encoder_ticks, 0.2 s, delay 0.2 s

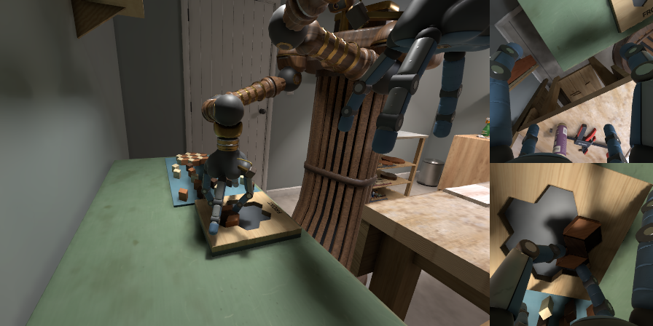R joints 6 71 -80 78 69 -95 114, 696 129 50, 0 0 -100, 71 -71 0, 33, tips 0 -27 179, 140 0 163, 0 26 179, -143 0 160. L joints -19 102 81 96 -103 -98 11, 633 529 334, 0 0 -100, 0 -100 0, 195, tips 0 110 179, 110 0 179, 0 -110 179, -110 0 179. Torso joints 298. Base. Camera 1018 635 377, -58 -76 -30, -80 59 4
2115,2852,1138,2931,2829,968,3347,33,0,-27,179,140,0,163,0,26,179,-143,0,160,1829,3210,2968,3139,877,938,2178,195,0,110,179,110,0,179,0,-110,179,-110,0,179,298,0,0,2048

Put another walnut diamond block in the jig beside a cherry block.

2115,2853,1139,2932,2830,966,3347,37,0,-30,179,148,0,156,0,29,179,-146,0,158,1829,3210,2968,3139,877,938,2178,195,0,110,179,110,0,179,0,-110,179,-110,0,179,298,0,0,2048
